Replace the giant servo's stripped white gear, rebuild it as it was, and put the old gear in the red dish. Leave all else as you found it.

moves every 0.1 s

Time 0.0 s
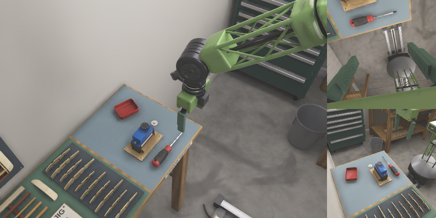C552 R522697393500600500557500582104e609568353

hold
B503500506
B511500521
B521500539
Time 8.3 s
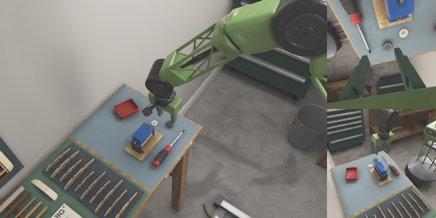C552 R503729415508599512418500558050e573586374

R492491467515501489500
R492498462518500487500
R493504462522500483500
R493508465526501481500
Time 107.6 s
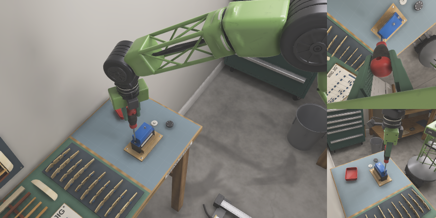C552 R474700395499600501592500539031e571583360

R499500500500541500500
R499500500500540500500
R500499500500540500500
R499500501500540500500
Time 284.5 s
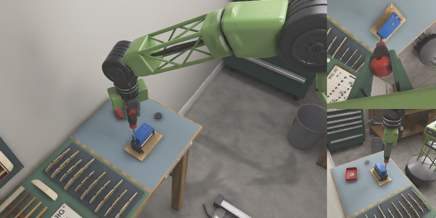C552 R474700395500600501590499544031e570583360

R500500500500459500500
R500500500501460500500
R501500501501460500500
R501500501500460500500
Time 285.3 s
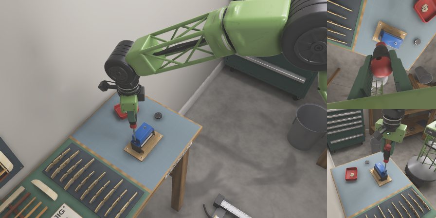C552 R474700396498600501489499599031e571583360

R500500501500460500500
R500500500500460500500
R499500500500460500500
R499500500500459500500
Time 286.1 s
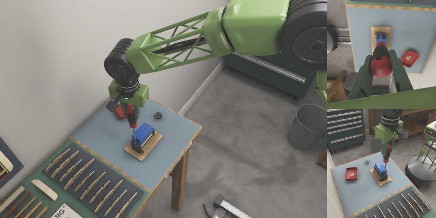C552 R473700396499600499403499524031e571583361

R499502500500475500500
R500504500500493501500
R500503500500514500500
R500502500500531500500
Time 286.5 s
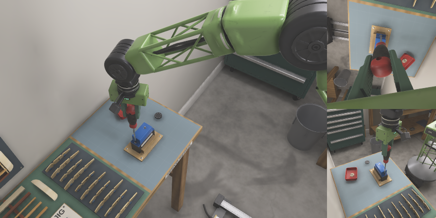C552 R473701396498600499403499524031e571583361

R500502500500539500500
R501502500500541500500
R501502500500541500500
R501502499500541500500
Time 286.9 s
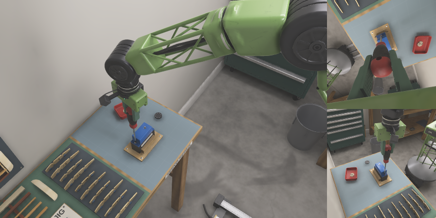C552 R474701396498600500434499575031e571583361

R500503499500542500500
R500503499500542500500
R500503500500541500500
R500502500500541500500
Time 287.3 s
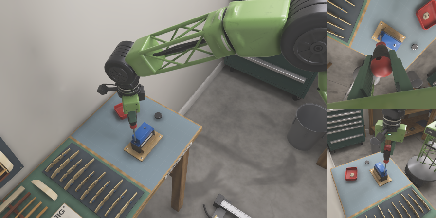C552 R474701396499600501489499599031e571583360

R500502500500542500500
R500502500500542500500
R500502500500541500500
R500502500500541500500
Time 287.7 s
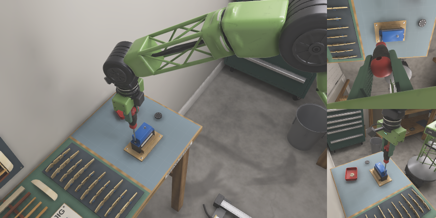C552 R474701395500600502548499588031e570583360

R500502500500541500500
R500502500500541500500
R500502500500542500500
R500502500500542500500
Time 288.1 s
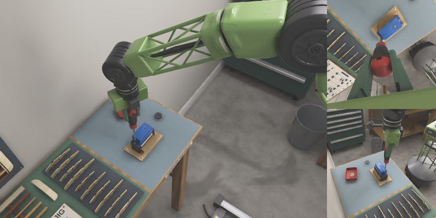C552 R474701395501600502590499543031e570584360

R500502500500541500500
R500502500500541500500
R500502500500542500500
R499502500500542500500
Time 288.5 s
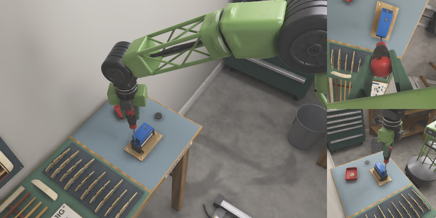C552 R474701395501600501600499491031e570584360

R499502500500541500500
R500502501500541500500
R500502501499541500500
R500503501499542500500
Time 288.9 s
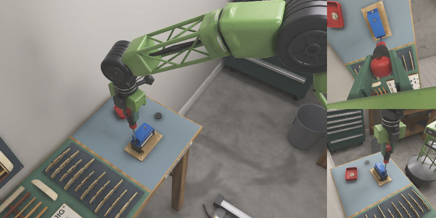C552 R473701395502600499572499430031e569585361

R499503500500542500500
R500502500500543500500
R500502500500543500500
R500502501499542500500
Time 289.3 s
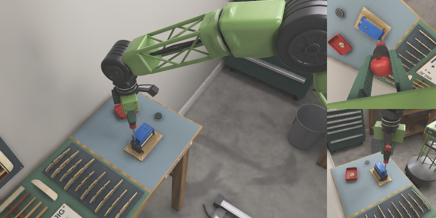C552 R473701395501600499517499401031e569585361

R499502501500540500500
R500502500500528500500
R500502500
hold
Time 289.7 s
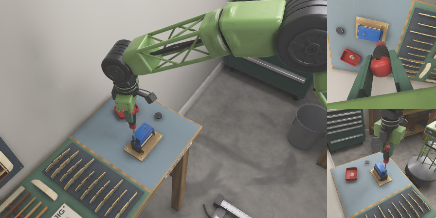C552 R473701396501600499485499401031e569585361

hold
R500500500
R500498500500498500500
R500498500500484500500
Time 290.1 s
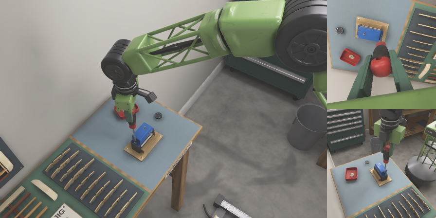C552 R473700396501600498489499401031e569585361

R500498499500468500500
R500499499500461500500
R500500500500459500500
R501500500500458500500
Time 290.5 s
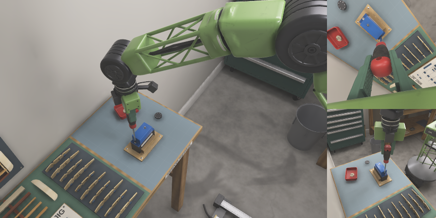C552 R473700395502600499547499412031e569585361

R501500499500459500500
R501499499500459500500
R500500500500459500500
R500500500500460500500
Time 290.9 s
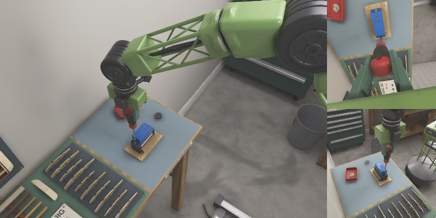C552 R473700395502600500589499455031e569584360

R501500500500460500500
R501499500500460500500
R500500501500460500500
R500500501500460500500
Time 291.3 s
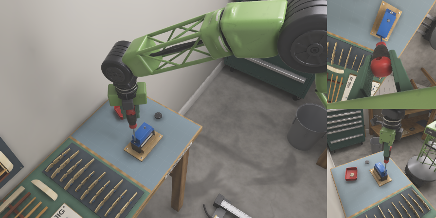C552 R473700395501600501599499515031e570584360

R501500500500460500500
R501499500500459500500
R500500500500459500500
R500500501500460500500
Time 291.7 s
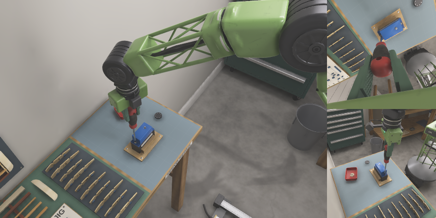C552 R474700395500600501572499569031e570583360

R501500501500460500500
R501500501500460500500
R500500500500460500500
R500500500500459500500
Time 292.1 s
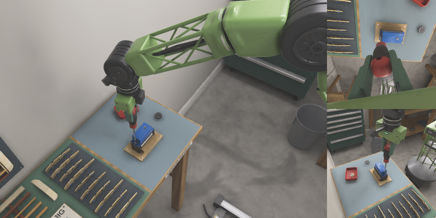C552 R474700396499600501520499598031e571583360

R500500501501459500500
R500500501500460500500
R500500500500460500500
R500500500500460500500
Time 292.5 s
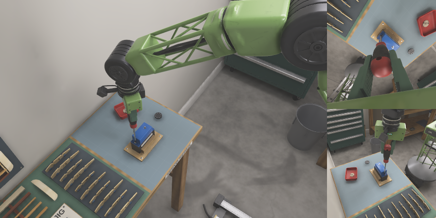C552 R474700396498600501460499591031e571583361

R500499500500460500500
R499500501500459500500
R499500500500459500500
R499500500500460500500
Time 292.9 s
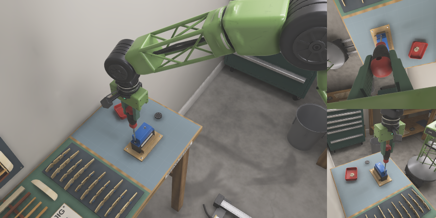C552 R474700396498600500418499558031e571583361

R500499500500460500500
R500500500500461500500
R499502500500475501500
R499504500500493501500
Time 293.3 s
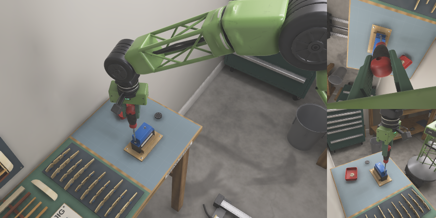C552 R473700396498600499401499510031e571583361

R500503500500514500500
R500502500500531500500
R500502500500539500500
R501502500500541500500
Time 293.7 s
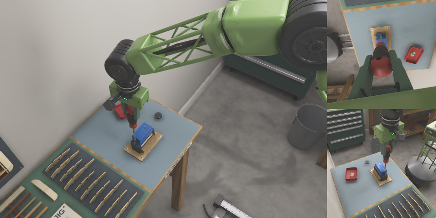C552 R474701396498600499414499551031e571583361

R501502499500542500500
R501502500500542500500
R500502500500541500500
R500502500500541500500
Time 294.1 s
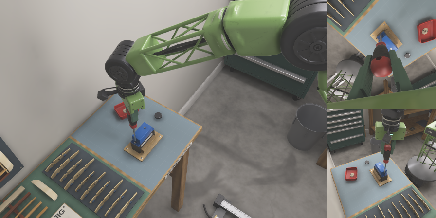C552 R474701396498600501459499591031e571583361

R500502499500542500500
R500502499500542500500
R500502499500541500500
R500502500500541500500
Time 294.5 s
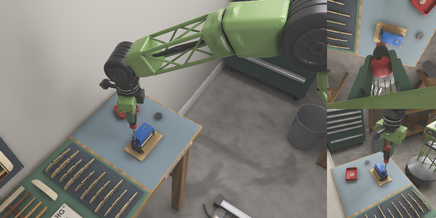C552 R474701396499600502519498598031e571583360

R500502500500542500500
R500502500500542500500
R500502500500542500500
R500502500500541500500
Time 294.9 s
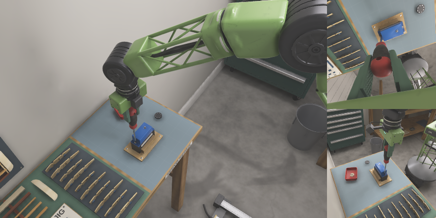C552 R474701395500600502573499569031e570583360

R500502500500541500500
R500502500500542500500
R500502500500542500500
R500502500500541500500
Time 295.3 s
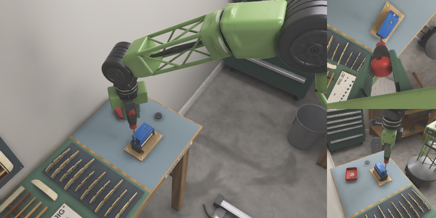C552 R474701395501600502599499515031e570584360

R500502500500541500500
R499502500500542500500
R499502500500542500500
R499502501499542500500
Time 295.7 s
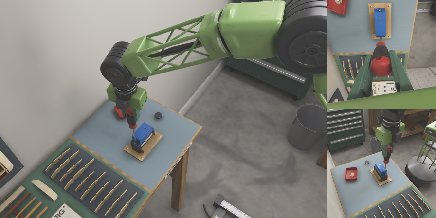C552 R473701395502600501589499455031e569584360

R500502501499542500500
R500502501500541500500
R500502500500542500500
R500502500500543500500
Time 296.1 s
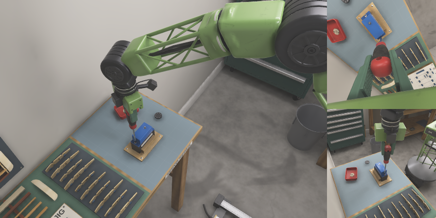C552 R473701395501600499547499412031e569585361

R500502500500543500500
R500502500500542500500
R500502501500541500500
R500502501499528500500
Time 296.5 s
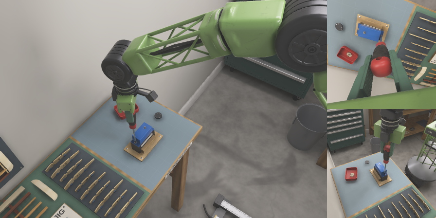C552 R473701396501600498489499401031e569585361

hold
R500502500500503500500
hold
hold
R500500500
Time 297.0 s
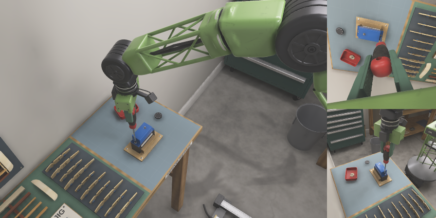C552 R473701396501600498485498401031e569585361

R500498500500498500500
R500498500500483500500
R500498499500468500500
R500500499500461500500
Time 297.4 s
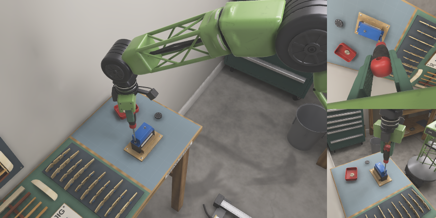C552 R473700396501600498510498400031e569585361

R500500499500459500500
R500500500500458500500
R500500500500459500500
R501499500500460500500
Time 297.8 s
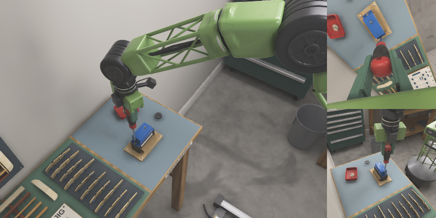C552 R473700395502600500566498425031e569585361

R501499500500460500500
R501500500500459500500
R500500500500459500500
R501500500500460500500
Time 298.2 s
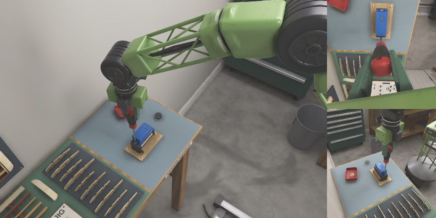C552 R473700395502600501597499477031e569584360

R501500500500460500500
R500500500500460500500
R500499500500460500500
R501499501500460500500
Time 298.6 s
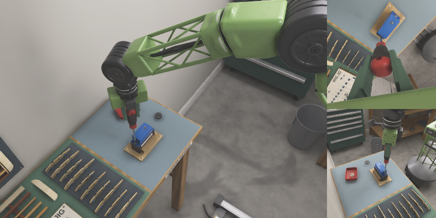C552 R474700395501600501593499537031e570584360

R501500501500459500500
R500501500500459500500
R500500500500460500500
R500499501500460500500
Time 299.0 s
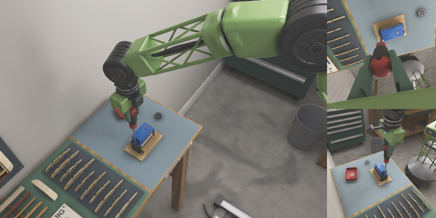C552 R474700395500600502555499584031e570583360

R501500501500460500500
R500500500500460500500
R500500500500459500500
R500500501500459500500
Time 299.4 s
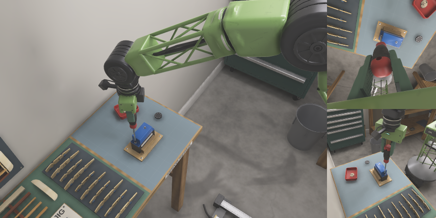C552 R474700396499600501497499600031e571583360

R500500501500460500500
R500500500500460500500
R500500500500460500500
R499500500500460500500
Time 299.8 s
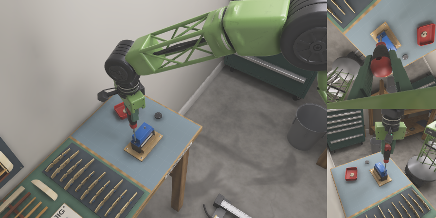C552 R474700396498600500440499580031e571583361

R499499500500459500500
R499500500500459500500
R500500500500460501500
R500500500500462501500
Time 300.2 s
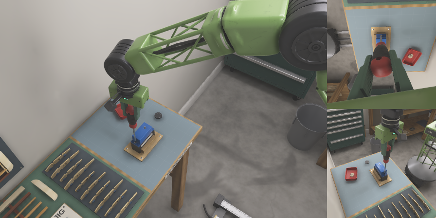C552 R473700396498600499407499538031e571583361

R500501500500475500500
R499504500500492500500
R500504500500514500500
R500502500500531500500
